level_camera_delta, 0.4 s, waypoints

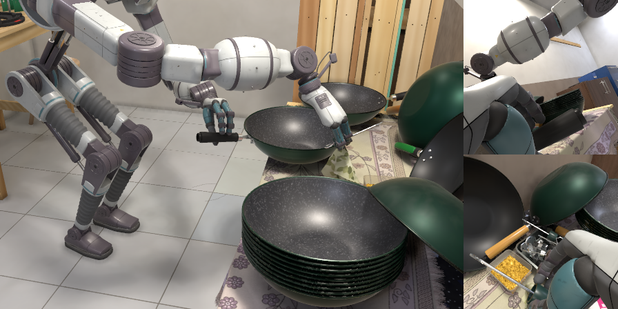R 329 623 1326, 38 88 30, 27 20 -94, 25, tips 22 33 153, 30 79 155, 6 79 155. L -28 683 1461, 17 62 -77, -39 75 52, 53, tips 21 -21 153, 30 -94 155, 6 -95 154. Base. Camera 1347, 1 46 89, 100 -2 0

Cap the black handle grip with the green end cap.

R576502457504510493485t502522493i499486495m500492497 L500500500500500500501t500500500i500500500m500500500 B500500500
